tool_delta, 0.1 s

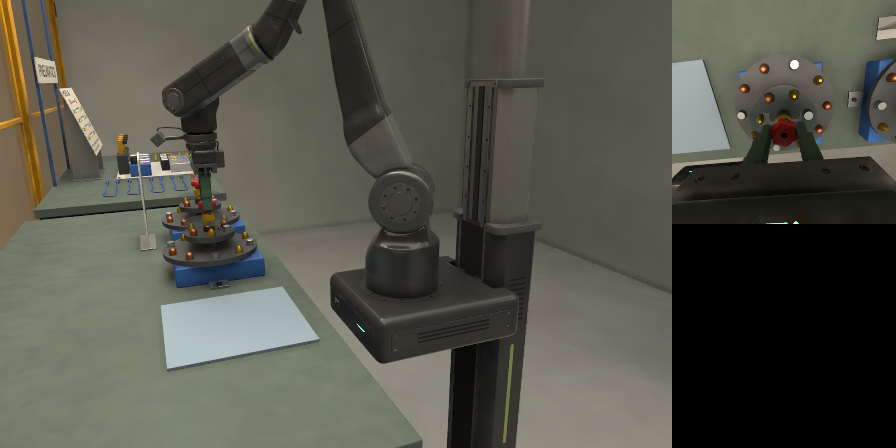R -290 258 1102, 0 100 0, -33 0 95, 34. Base. Camera 417, -1 27 96, 100 2 0

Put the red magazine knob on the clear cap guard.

R500501500500500518513 B500500500
